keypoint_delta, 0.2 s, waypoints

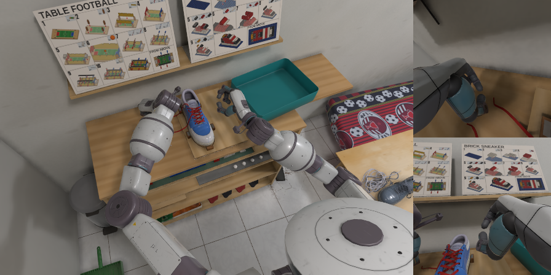R 51 867 757, -68 54 49, 8 -61 79, 1, tips 24 42 133, 27 74 135, 9 54 93. L -262 1011 779, -2 99 14, 94 7 -35, 2, tips 24 -42 133, 27 -74 135, 9 -55 93. Base. Camera 1826, 0 84 54, 100 0 0

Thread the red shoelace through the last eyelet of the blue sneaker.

R500500500499503496500497503t500500500i500500500m500500500 L497490474499500492511501495t500500500i500500500m500500500 B500500500
